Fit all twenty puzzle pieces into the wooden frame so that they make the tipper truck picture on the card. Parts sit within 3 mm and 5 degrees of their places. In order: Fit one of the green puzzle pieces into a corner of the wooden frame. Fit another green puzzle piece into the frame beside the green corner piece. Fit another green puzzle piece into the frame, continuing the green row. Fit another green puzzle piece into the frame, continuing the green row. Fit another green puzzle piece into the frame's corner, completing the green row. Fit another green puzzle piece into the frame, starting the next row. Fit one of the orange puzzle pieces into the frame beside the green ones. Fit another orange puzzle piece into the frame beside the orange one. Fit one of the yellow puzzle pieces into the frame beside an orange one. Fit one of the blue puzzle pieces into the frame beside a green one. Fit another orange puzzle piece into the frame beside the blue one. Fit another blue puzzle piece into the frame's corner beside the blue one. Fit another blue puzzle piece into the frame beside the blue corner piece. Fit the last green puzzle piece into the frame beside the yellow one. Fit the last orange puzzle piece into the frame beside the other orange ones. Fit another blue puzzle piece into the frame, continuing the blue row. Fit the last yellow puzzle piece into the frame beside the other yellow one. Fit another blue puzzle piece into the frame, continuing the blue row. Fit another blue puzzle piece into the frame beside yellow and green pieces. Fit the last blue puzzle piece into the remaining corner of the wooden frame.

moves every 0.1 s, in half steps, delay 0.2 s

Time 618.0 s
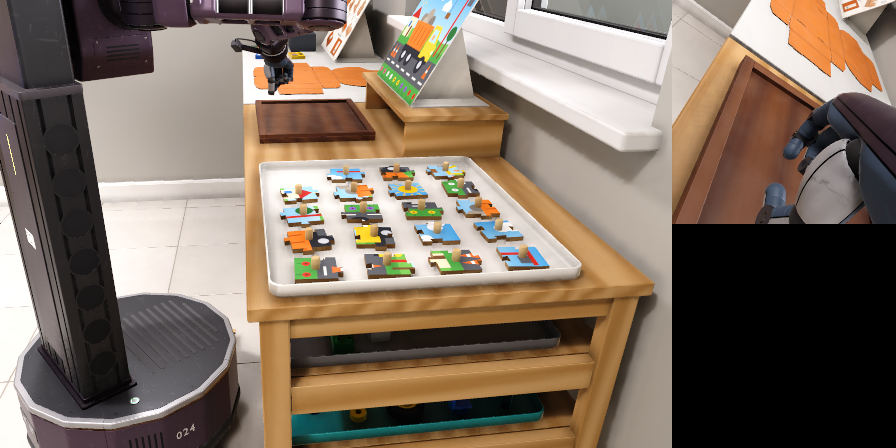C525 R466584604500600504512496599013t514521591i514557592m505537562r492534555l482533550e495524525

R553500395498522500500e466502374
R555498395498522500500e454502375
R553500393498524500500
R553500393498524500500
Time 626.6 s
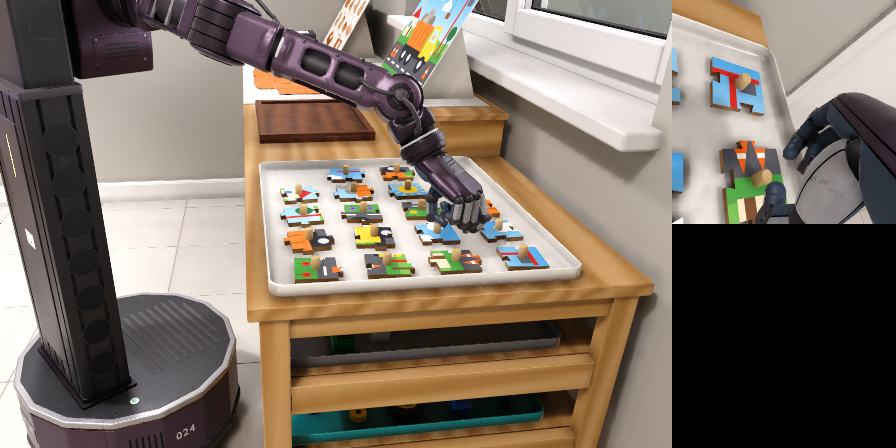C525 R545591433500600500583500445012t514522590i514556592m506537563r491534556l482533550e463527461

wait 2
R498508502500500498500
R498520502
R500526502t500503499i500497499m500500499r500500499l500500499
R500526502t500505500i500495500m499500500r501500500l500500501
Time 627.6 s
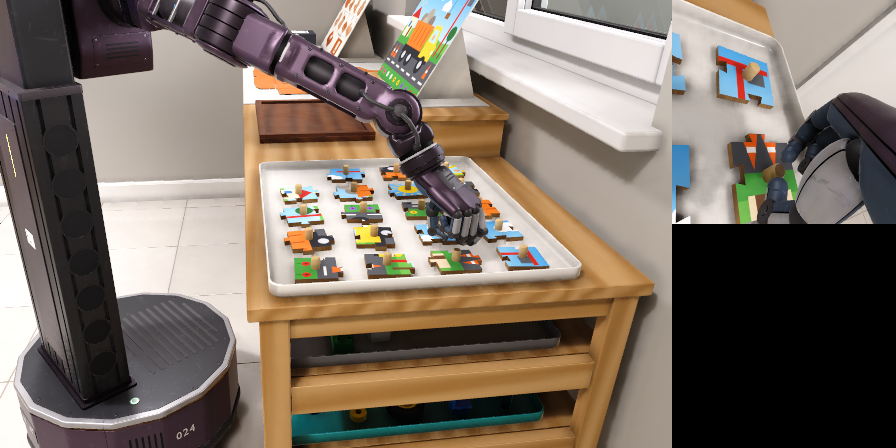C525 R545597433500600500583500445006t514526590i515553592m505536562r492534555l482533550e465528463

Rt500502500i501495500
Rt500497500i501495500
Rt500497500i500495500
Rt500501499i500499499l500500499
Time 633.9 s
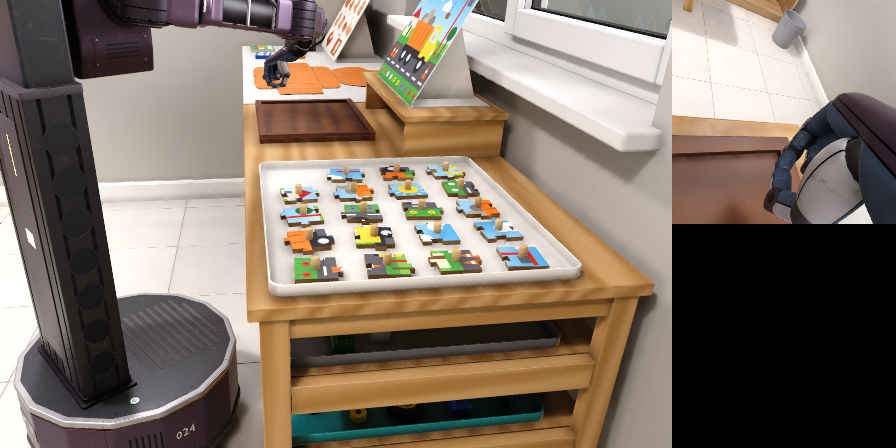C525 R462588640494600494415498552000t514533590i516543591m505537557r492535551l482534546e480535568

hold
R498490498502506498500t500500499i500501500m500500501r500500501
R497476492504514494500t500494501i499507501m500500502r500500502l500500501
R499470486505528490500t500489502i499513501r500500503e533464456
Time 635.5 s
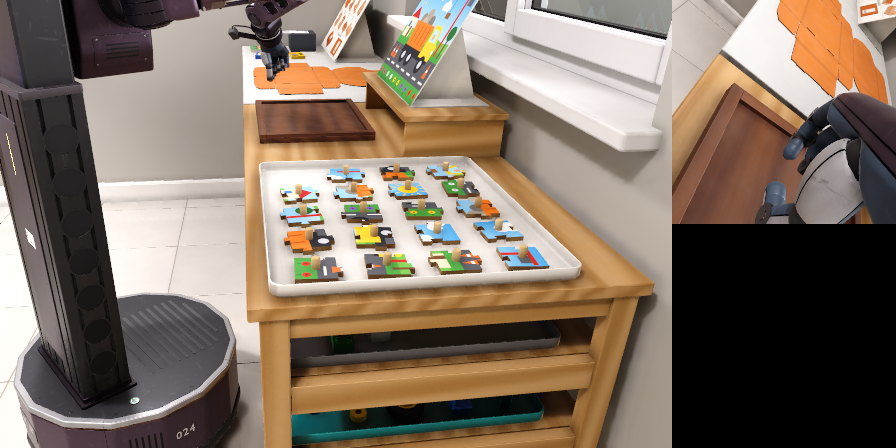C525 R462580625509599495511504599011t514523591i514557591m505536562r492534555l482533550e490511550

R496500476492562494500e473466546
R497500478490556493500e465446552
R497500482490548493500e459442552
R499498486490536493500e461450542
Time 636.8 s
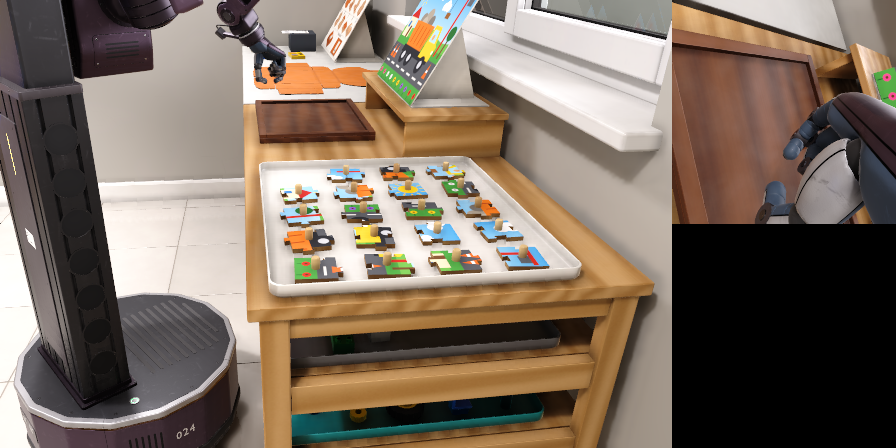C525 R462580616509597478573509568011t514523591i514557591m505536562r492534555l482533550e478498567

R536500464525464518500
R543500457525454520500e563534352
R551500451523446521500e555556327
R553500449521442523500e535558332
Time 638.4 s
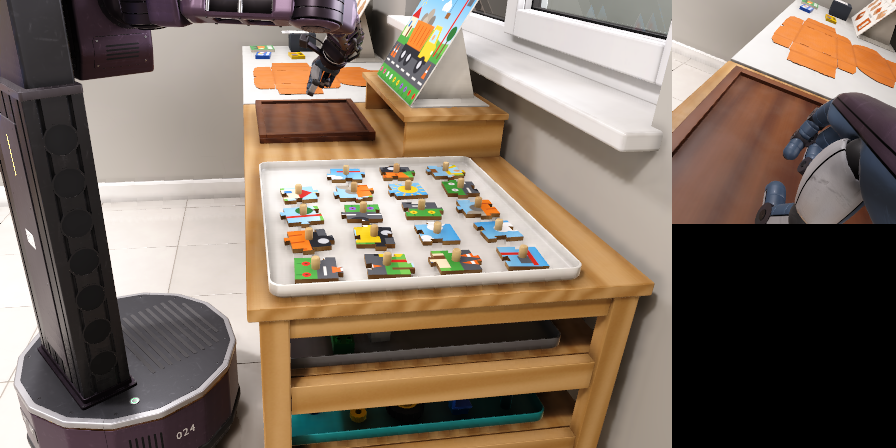C525 R486580595460591507495490599011t514523591i514557591m505536562r492534555l482533550e494523508

hold
R500498502494492494500
R502496504489480487500
R506496506487466483500
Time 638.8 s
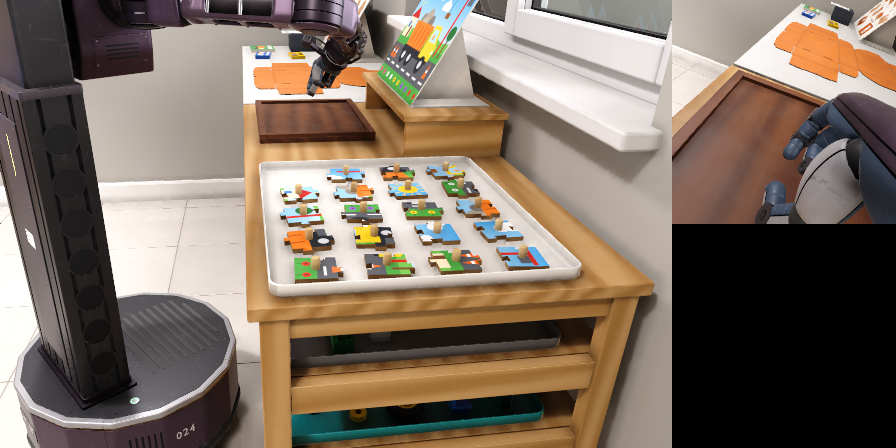C525 R486580595459591507494489599011t514523591i514557591m505536562r492534555l482533550e494523508

R510498507487456481500
R512498507489448479500
R512498507489444479500e504490564
R512498507491444479500e502490564
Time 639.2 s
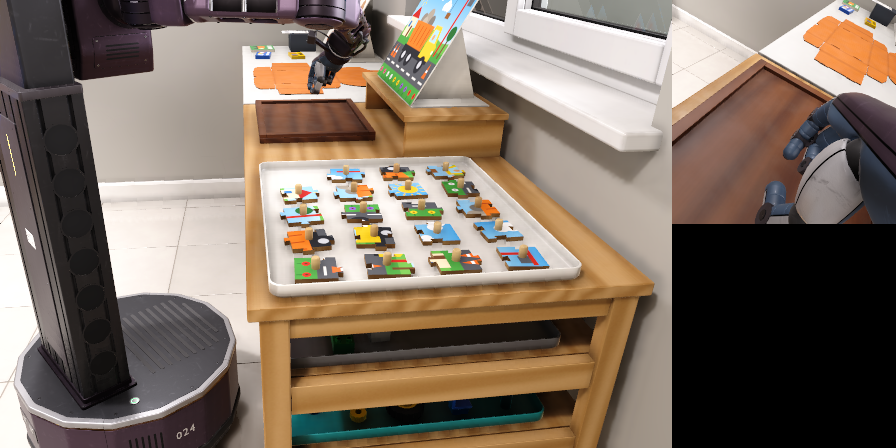C525 R488580596468595493473498596011t514523591i514557591m505536562r492534555l482533550e495521516

R512498505493446480500e499486554
R510498505497452478500
R506498502497460478500
R504498502499470478500
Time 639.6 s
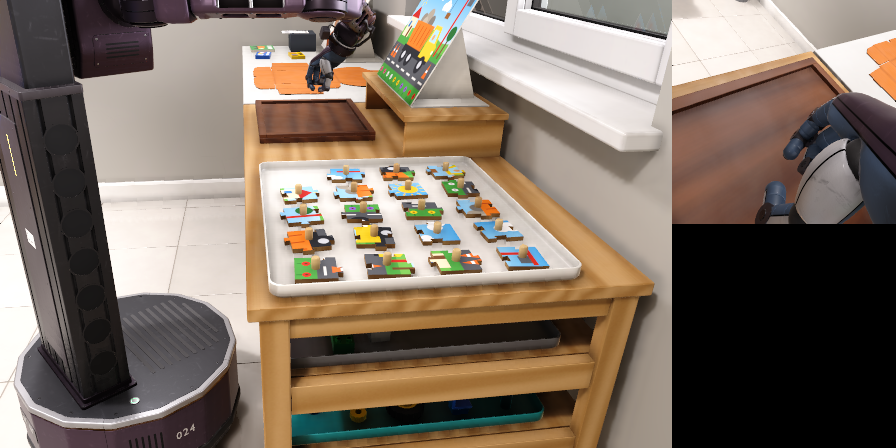C525 R492580596488597479439510579011t514523591i514557591m505536562r492534555l482533550e495520528

R502498500499478478500
R500498500
R498498500500496494500
hold
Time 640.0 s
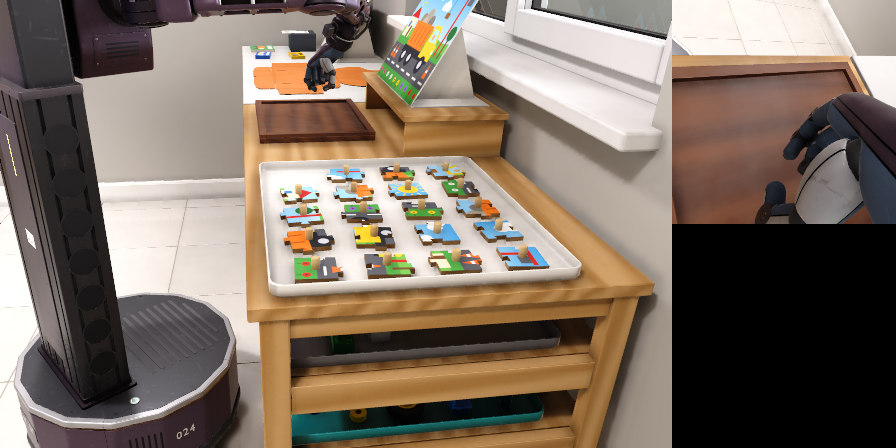C525 R494580597508597477425521563011t514523591i514557591m505536562r492534555l482533550e495517532

hold
hold
B498505500
B495514500
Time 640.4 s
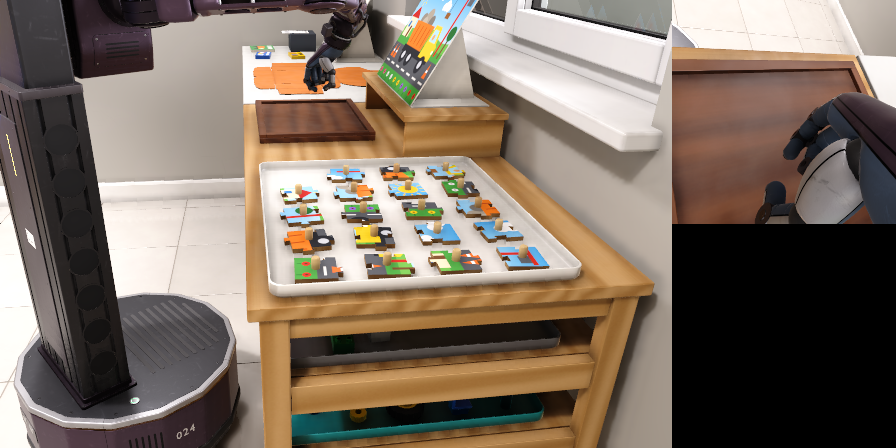C525 R494580597511597478424522561011t514523591i514557591m505536562r492534555l482533550e495517532

B491525500
B487534500
B483543500
B480550500
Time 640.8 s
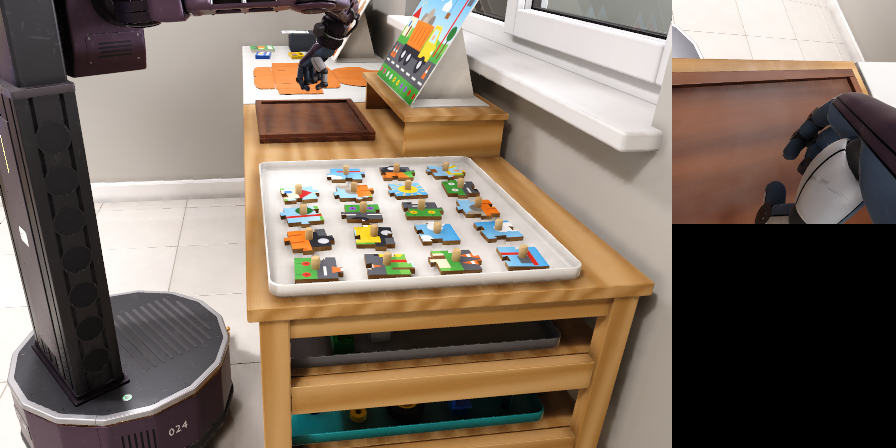C525 R487580600510597478424522562011t514523591i514557591m505536562r492534555l482533550e490517535

B478557500
B477561500
B476563499
B475565499
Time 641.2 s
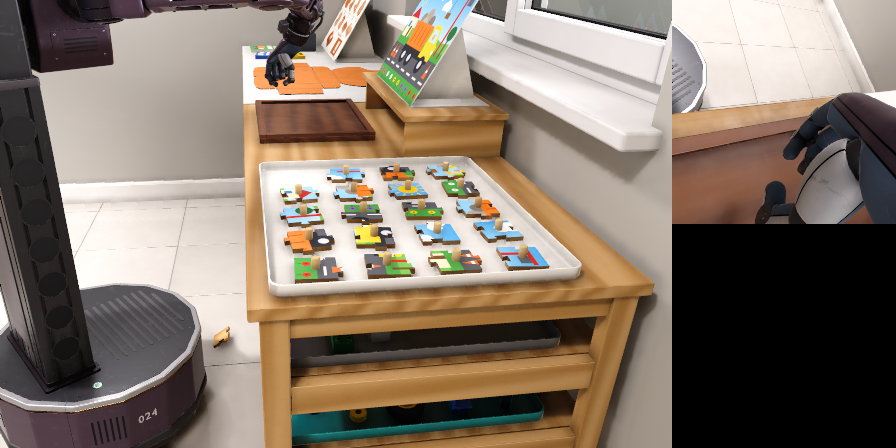C525 R466580610510597478424522562011t514523591i514557591m505536562r492534555l482533550e470517544

B475565500
B476561500
B477558500
B480551500
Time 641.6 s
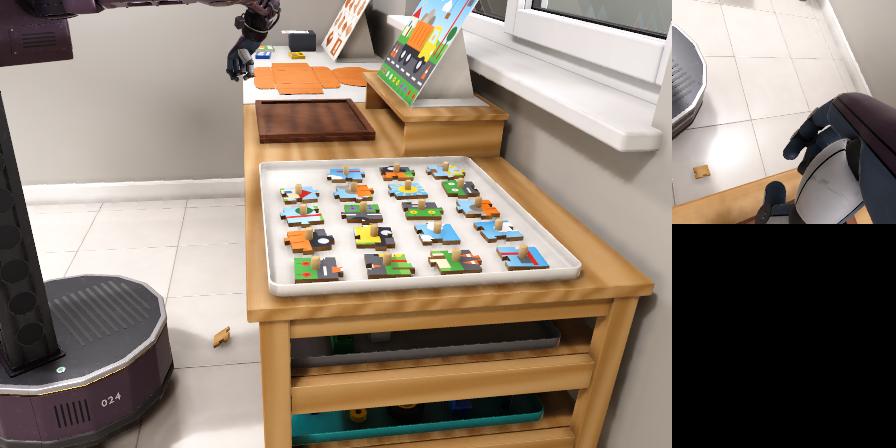C525 R440580623511597478425522562011t514523591i514557591m505536562r492534555l482533550e444517557

B483546500
B486536500
B489527500
B493517500
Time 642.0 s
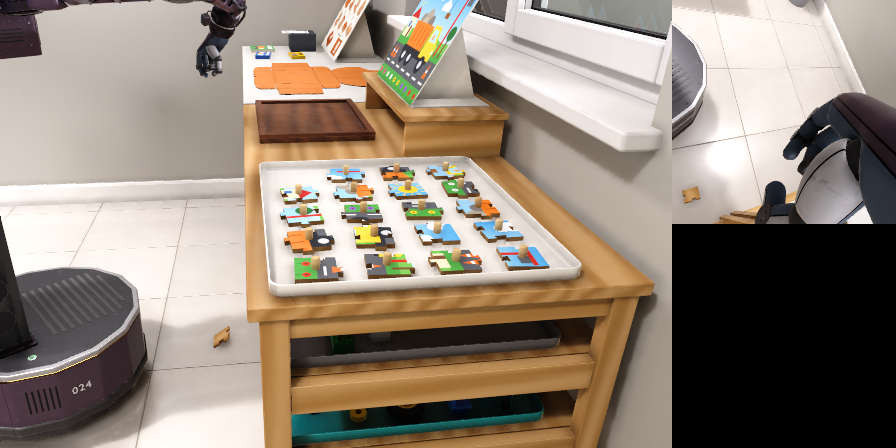C525 R419580633511597478425523562011t514523591i514557591m505536562r492534555l482533550e422517567

hold
hold
hold
R494502496502506500500t499489500i499512500 B500501500
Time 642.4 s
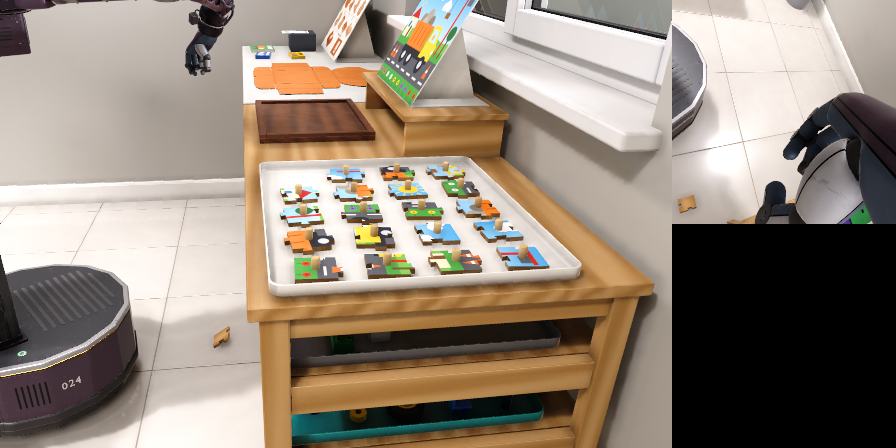C525 R413580636511597478425523562011t514523591i514557591m505536562r492534555l482533550e414517571

R485506491504512500500t499483507i498521510
R479514485506518500500t499480512i499521513
R479524479508524501500t500484511
R481534477510528501500t499491506i500505503
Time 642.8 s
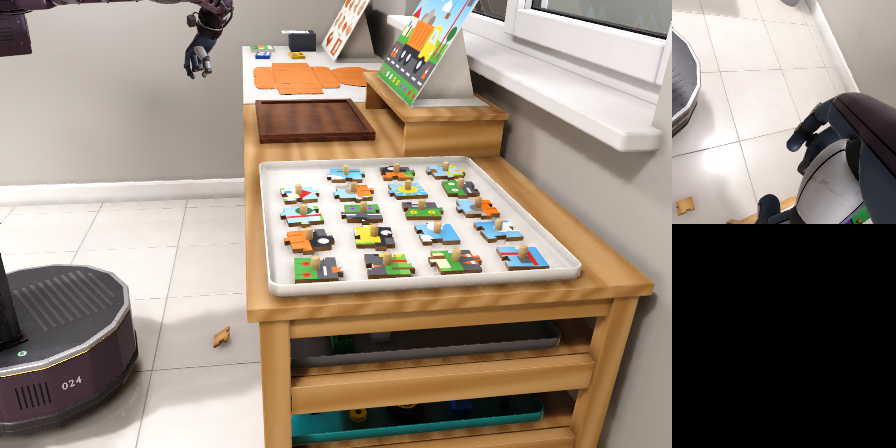C525 R412581634509597479428521566031t514511595i512573599m505536562r492534555l482533550e414517569

R483538481510530501500i500501501
R487544485510530501500t499499501
R493550490510528501500
R499558492512528501500t500499500
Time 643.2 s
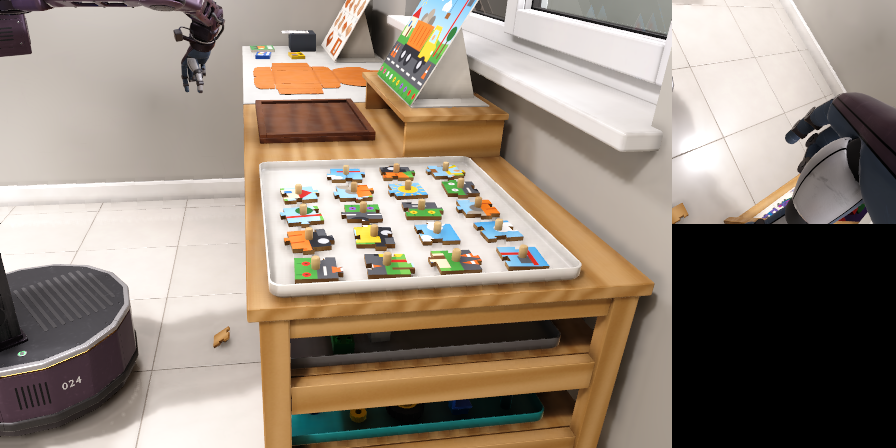C525 R409588630505599484442516580048t513498604i513581605m505536562r492534555l482533550e415520559

R502566494510528501500
R508576495510526501500
R510582499510526501500
R514592501510526499500e498544506
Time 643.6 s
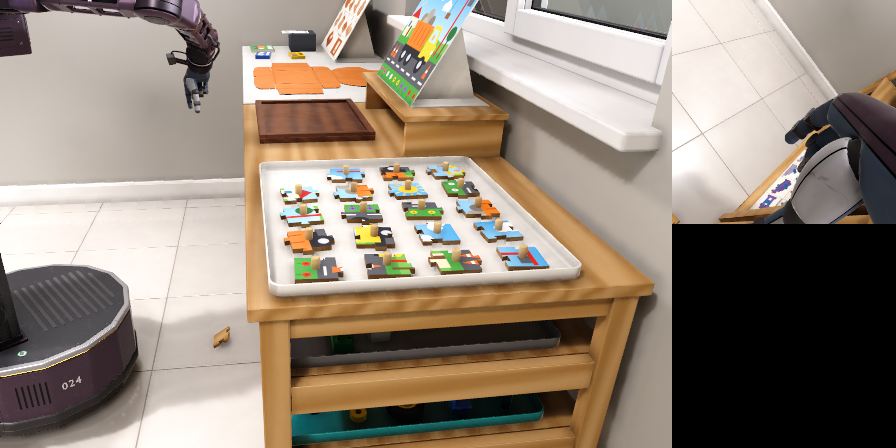C525 R409600629502599490459510591048t513498604i513581605m505536562r492534555l482533550e414525554

R518598503510526499500e497548516
R520594503508522501500e495552520
R518582505506520500500e491552515
R516566505506516498500e491548515
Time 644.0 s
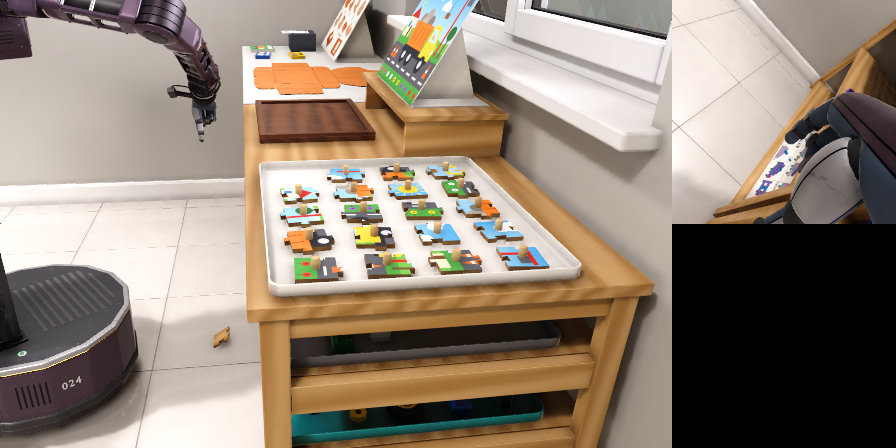C525 R413619629500600496476503597049t513497604i513581605m505536562r492534555l482533550e414534556

R512548505504510498500
R506526502502506498500
R502508502
hold
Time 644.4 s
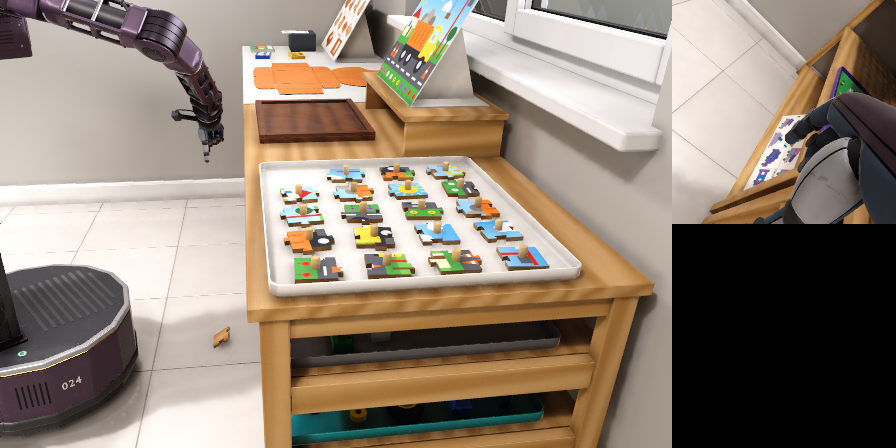C525 R416632630499600499485500599049t513497604i513581605m505536562r492534555l482533550e412544559

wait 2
R498500500
R498506500
R498512500e500516498
R498520500e500522496
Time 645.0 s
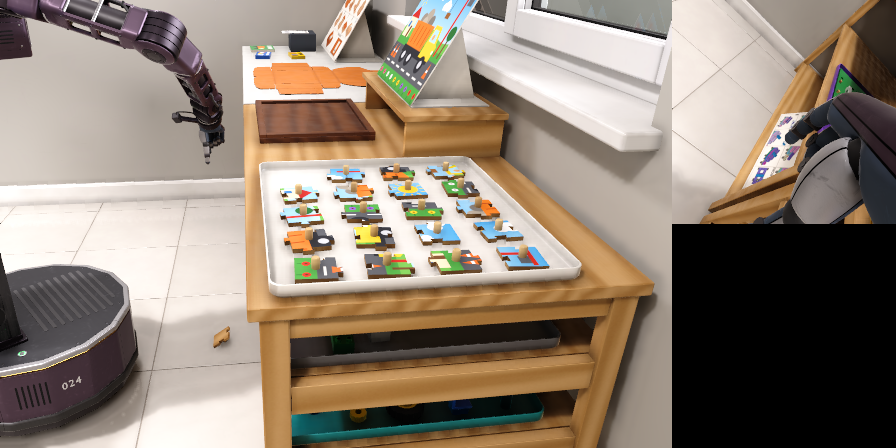C525 R416632630500600500486500599049t513497604i513581605m505536562r492534555l482533550e412545559

R498526500e500528496
R498530500e500534498
R498538500e500542498
R498544500e500546498
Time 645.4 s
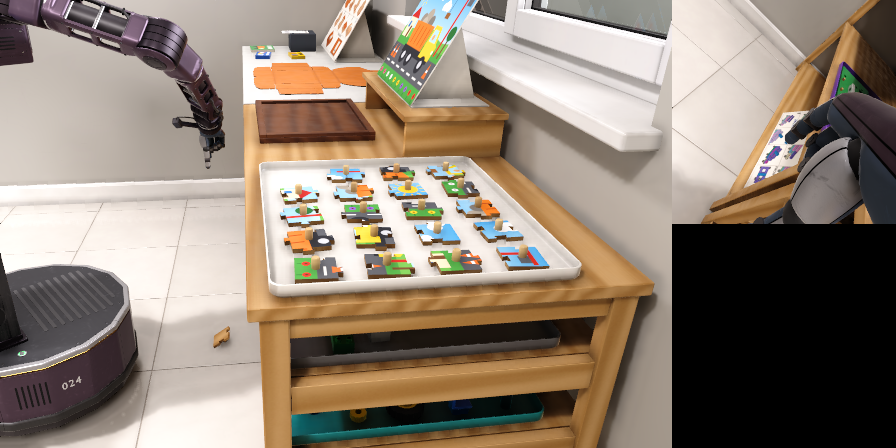C525 R416636630500600500486500599049t513497604i513581605m505536562r492534555l482533550e412549559

R498550502e498552500
R498556502e496556502
R498552500e498552500
R498546500e500548498
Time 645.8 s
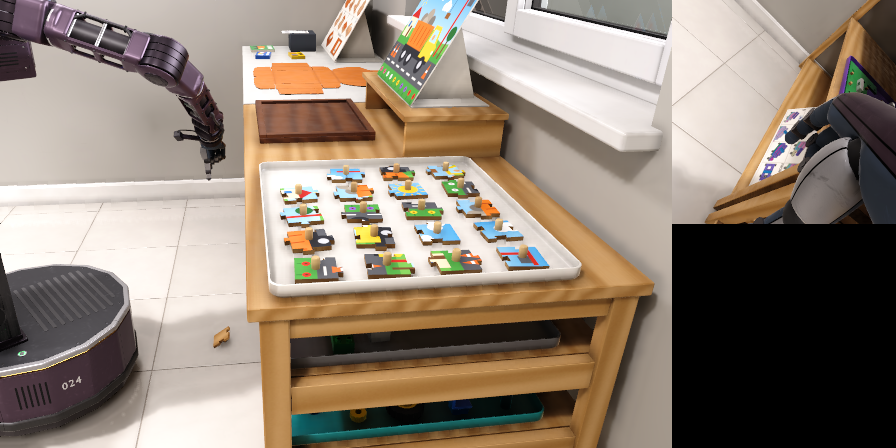C525 R416645630500600500486500599049t513497604i513581605m505536562r492534555l482533550e411558559

R498546500e500548498
R498548500e500550500
R498548500e500548500
R498546500e500548498
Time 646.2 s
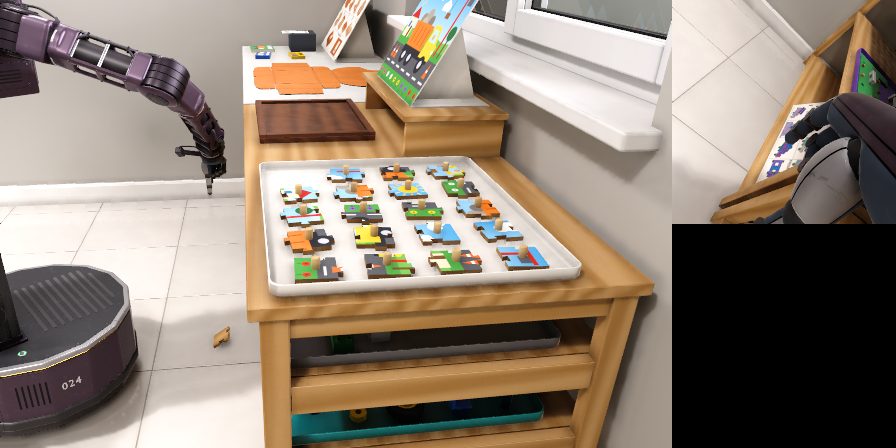C525 R416656630500600500486500599049t513497604i513581605m505536562r492534555l482533550e411568559

R498544502e500548498
R498546500e500548498
R500548500e500548500
R500548500e500550500
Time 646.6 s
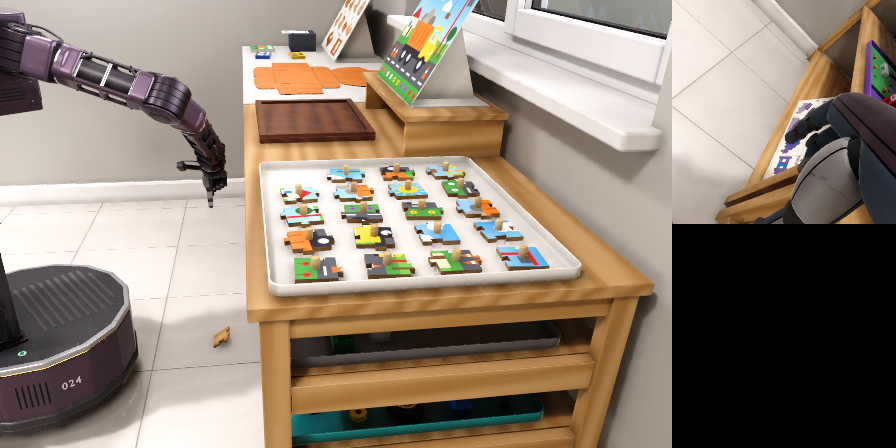C525 R416666630500600500486500599049t513497604i513581605m505536562r492534555l482533550e411578559

R498548500e498550500
R498542500e498544498
R498536500e500538498
R498538500e502540498
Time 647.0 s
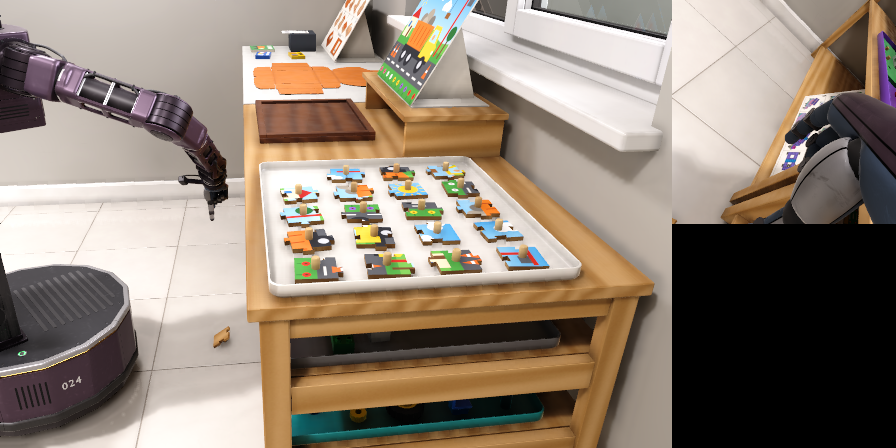C525 R416676630500600500486500599049t513497604i513581605m505536562r492534555l482533550e411588559

R498544500e500544498
R498544500e500546500
R500546502e498548500
R500540502e500544500
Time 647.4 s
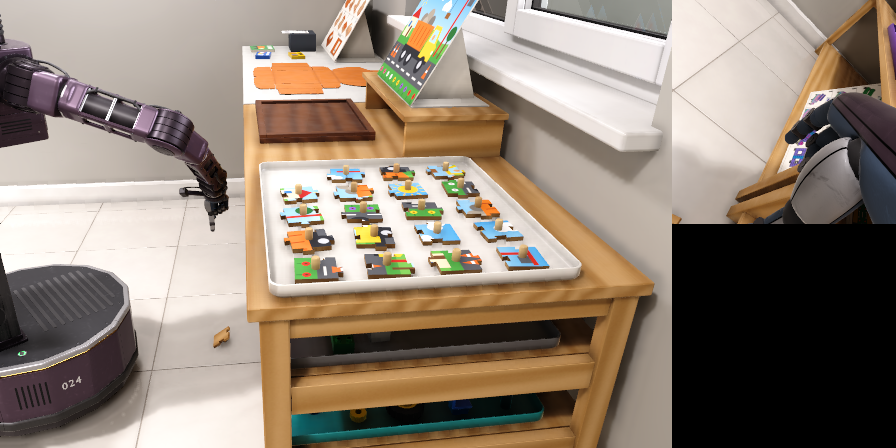C525 R416684630500600500486500599049t513497604i513581605m505536562r492534555l482533550e411596559

R498542500e500544500
R498542500e500542498
R498546500e500548498
R500546500e500548498
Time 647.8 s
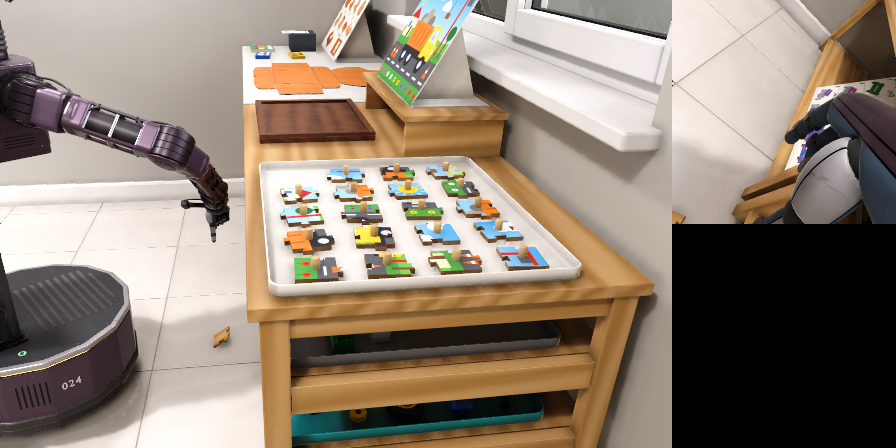C525 R416693631500600500486500599049t513497604i513581605m505536562r492534555l482533550e411605559

R500546500e500548498
R498546500e500546498
R498546500e500548500
R498546500e500546500
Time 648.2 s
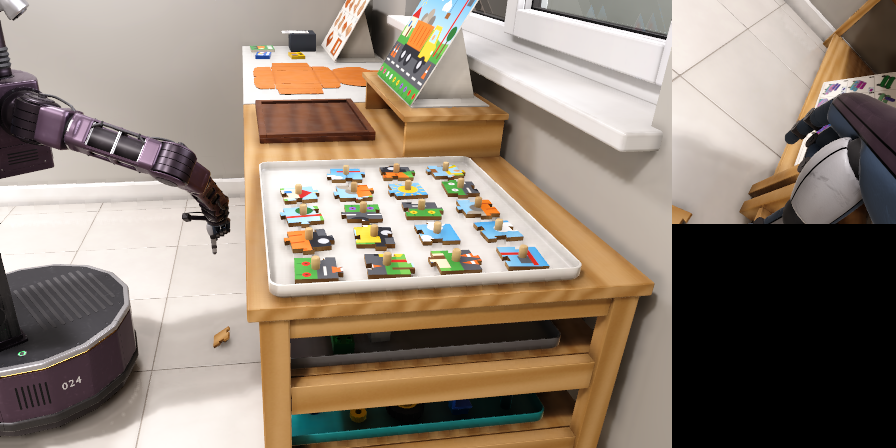C525 R416703630500600500486500599049t513497604i513581605m505536562r492534555l482533550e411615559

R500546500e500548500
R500544500e500546498
R500546500e500548498
R498546500e500548500
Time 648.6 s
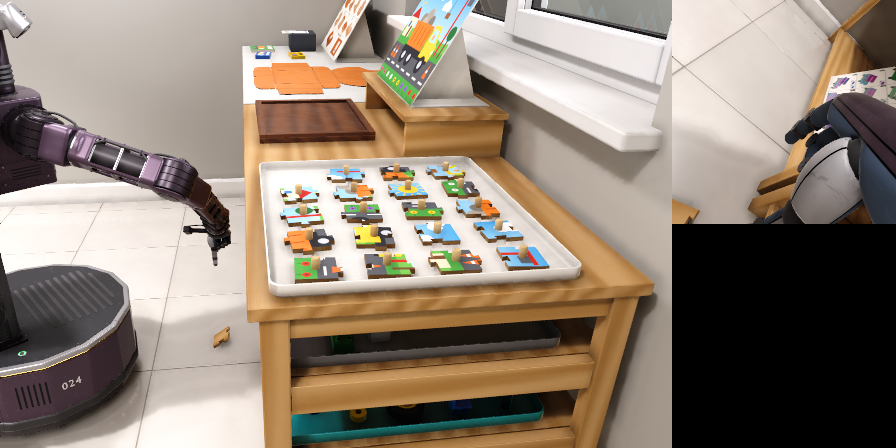C525 R416712630500600500486500599049t513497604i513581605m505536562r492534555l482533550e411624559

R498544500e500546500
R498542502e500544500
R500542500e500544498
R500538500e500542498
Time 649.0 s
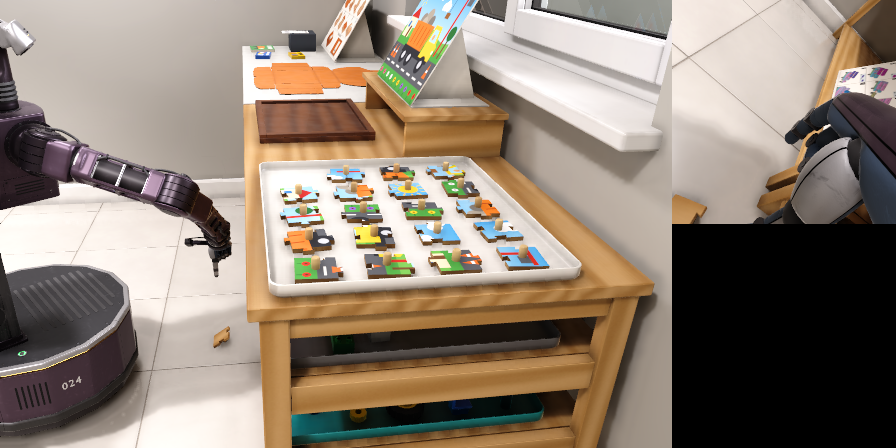C525 R416721630500600500486500599049t513497604i513581605m505536562r492534555l482533550e411634559

R500532500e502536498
R498526502e502528498
R498520500e502520500
R500512500
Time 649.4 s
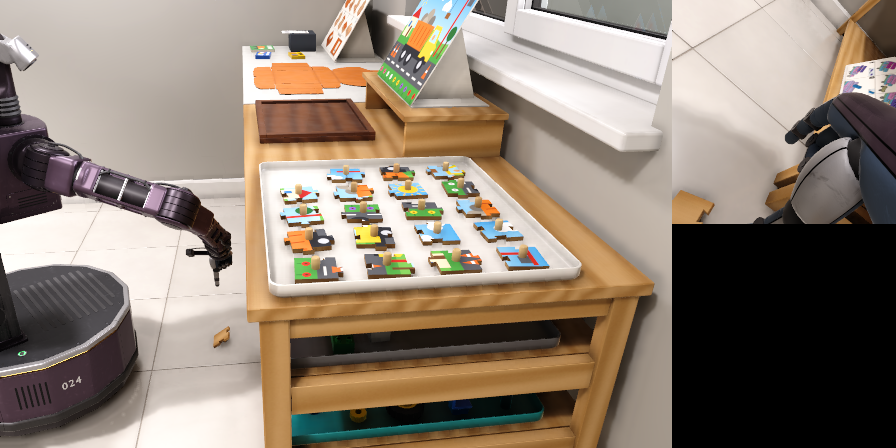C525 R416729630500600500486500599049t513497604i513581605m505536562r492534555l482533550e411642559

hold
hold
R498500500
hold
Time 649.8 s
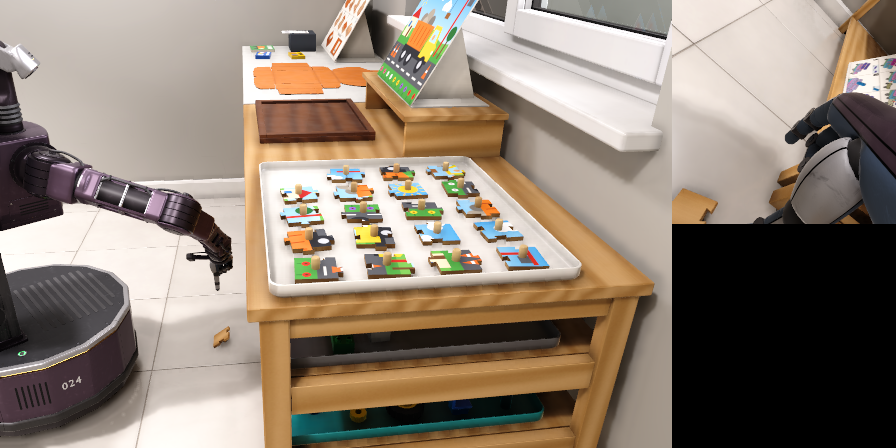C525 R416732631500600500486500599049t513497604i513581605m505536562r492534555l482533550e411645559

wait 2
R500502500e500506498
R500512500e500516498
R498528500e500530498
R498542500e500542500
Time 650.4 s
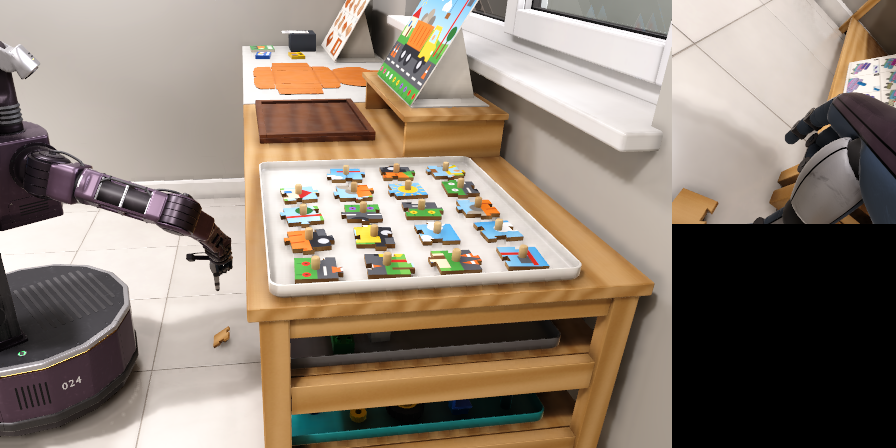C525 R416733630500600500486500599049t513497604i513581605m505536562r492534555l482533550e411645559

R498554500e498554500
R500558500e496558502
R500550500e498552500
R500544500e500546500
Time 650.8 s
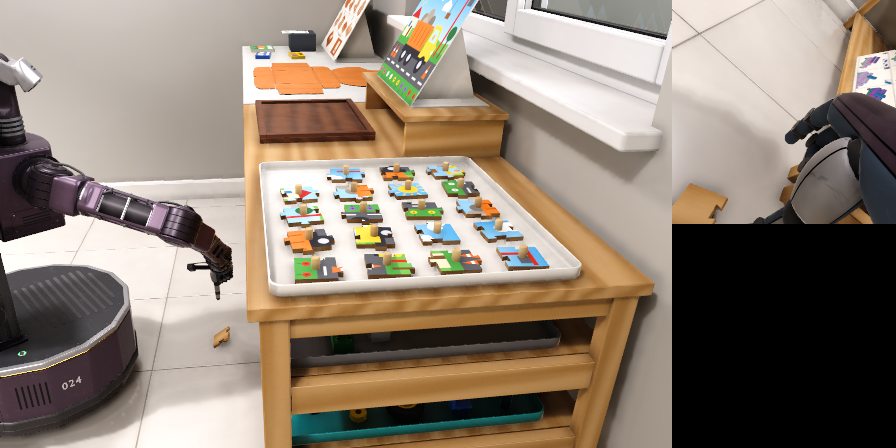C525 R416742630500600500486500599049t513497604i513581605m505536562r492534555l482533550e411653559

R500542500e500544498
R498546500e500548500
R498546500e500548500
R498546500e500548500
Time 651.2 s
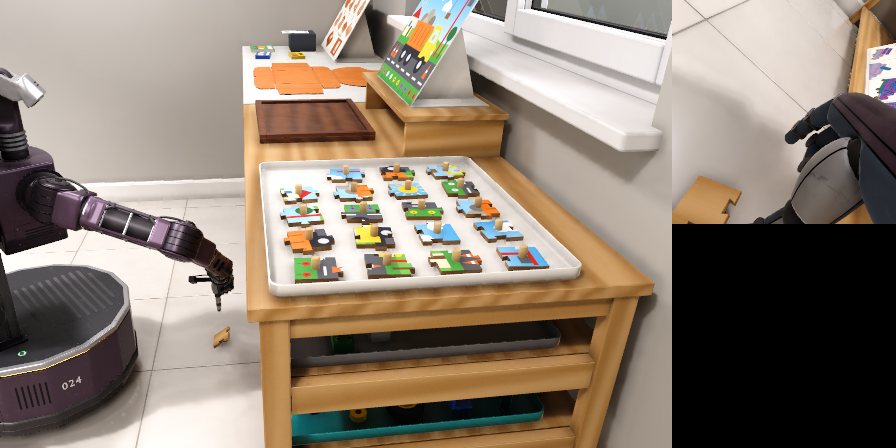C525 R416752630500600500486500599049t513497604i513581605m505536562r492534555l482533550e411663559

R500542500e500546500
R500540500e500542500
R500534500e502536498
R500522500e504524498
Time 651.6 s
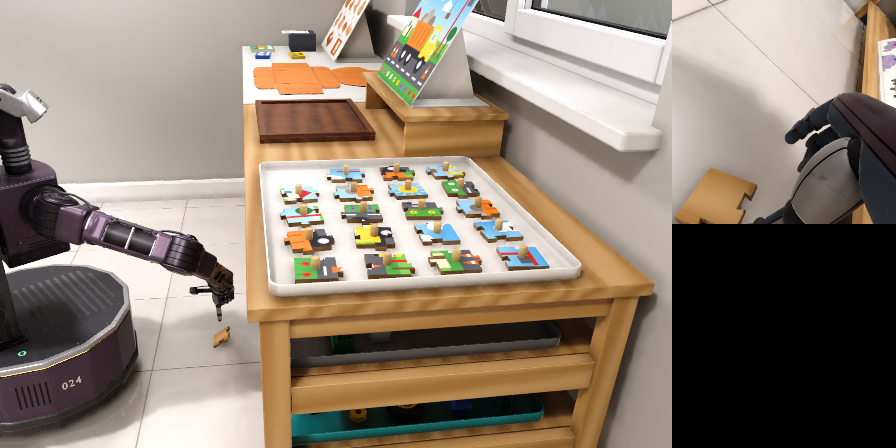C525 R416761630500600500486500599049t513497604i513581605m505536562r492534555l482533550e411672559

hold
hold
hold
hold
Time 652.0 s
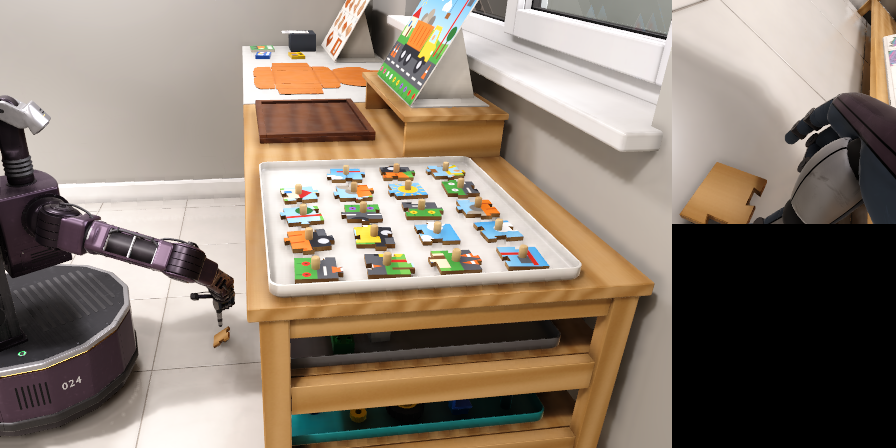C525 R416765630500600500486500599049t513497604i513581605m505536562r492534555l482533550e412677559

hold
R504508502
R510520501
R514534501
R516542501
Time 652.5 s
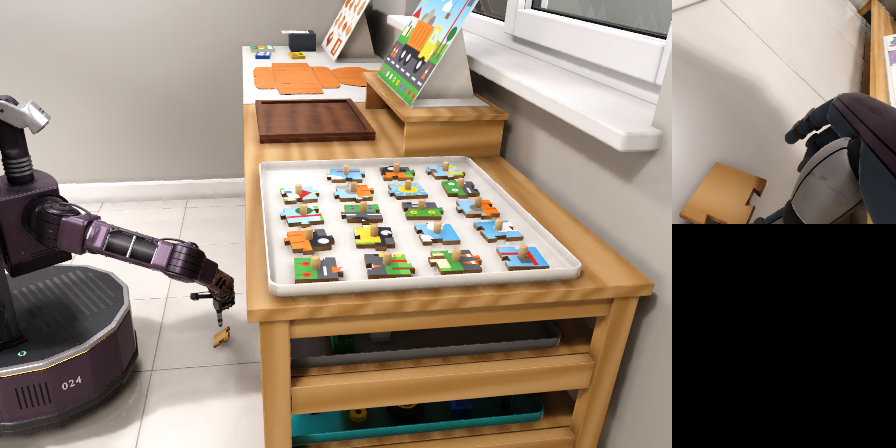C525 R416765631500600500486500599049t513497604i513581605m505536562r492534555l482533550e411678559

R512548501
R508548501
R504540498
R502532500
